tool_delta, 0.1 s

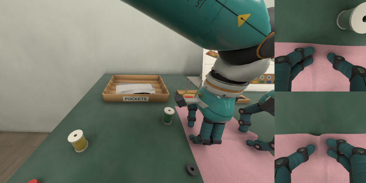R 321 242 156, 0 100 9, -8 9 -99, 22, tips 0 -19 144, 12 19 145, -12 21 145. L 170 241 170, 2 100 7, 8 -7 99, 26, tips 0 22 146, 12 -20 146, -12 -21 146. Base. Head 3 32. Camera 260, 0 53 85, 100 0 0

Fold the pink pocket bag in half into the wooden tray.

R500501501496499500493t500502500i500499500m500498500 L500499501504500500489t500495498i500503499m500503499 B500500500
